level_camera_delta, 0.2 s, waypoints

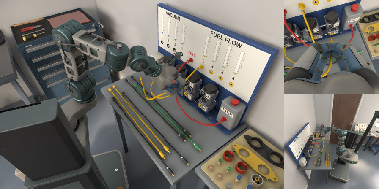R 129 560 624, 64 74 23, -29 50 -82, 5, tips 0 -9 160, 10 0 160, 0 15 158, -15 0 158. Base. Camera 800, -5 70 72, 100 7 0

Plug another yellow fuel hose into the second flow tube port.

R538501533502480492495t500510495i486500493m500491496r509500496 B500500500
